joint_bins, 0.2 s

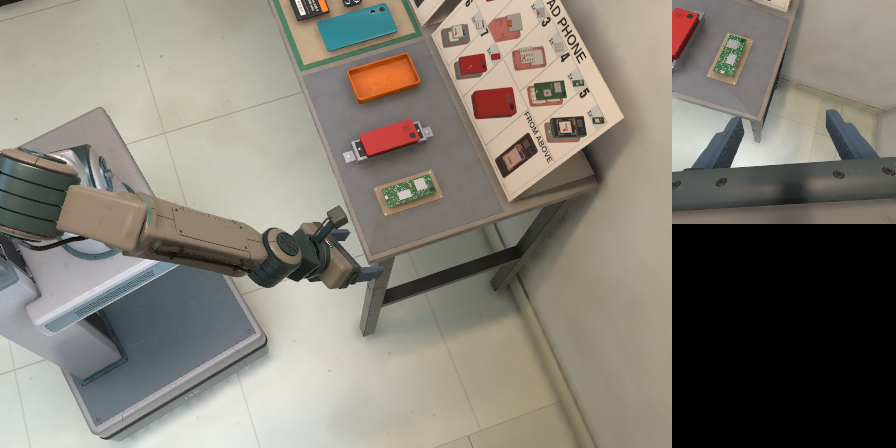R joints -74 -25 -122 126 42 15 74, 419 -340 184, 67 -8 -74, 11 -97 20, 84. Torso joints 472. Base. Camera 158 -659 1397, 20 30 -93, 85 -52 1

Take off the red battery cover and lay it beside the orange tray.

94 118 115 120 131 109 145 195 128 128 128 128
